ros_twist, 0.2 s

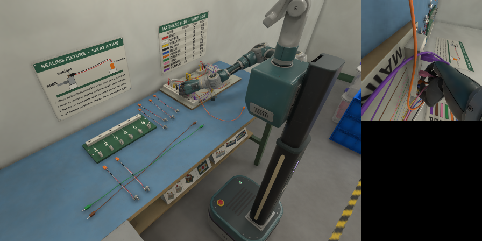R 595 10 846, 87 0 -49, 4 100 7, 0, tips 15 37 105, 19 56 109, 6 44 65, -10 42 57, -22 41 52. Base. Camera -253 819 1608, 55 -52 -65, -69 -72 -1

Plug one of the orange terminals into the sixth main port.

twist: {linear: {x: -0.028, y: -0.001, z: 0.032}, angular: {x: 0.00, y: 0.00, z: 0.00}}
gripper: {position: 0.005}
thumb: {thumb_x: -0.008, thumb_y: -0.071, thumb_z: 0.030}
index: {index_x: -0.013, index_y: 0.075, index_z: 0.030}
middle: {middle_x: 0.000, middle_y: 0.003, middle_z: 0.011}
ring: {ring_x: -0.003, ring_y: 0.005, ring_z: 0.016}
little: {little_x: 0.002, little_y: -0.005, little_z: 0.026}
cmd_vel: {linear: {x: 0.000, y: 0.000}, angular: {z: 0.00}}
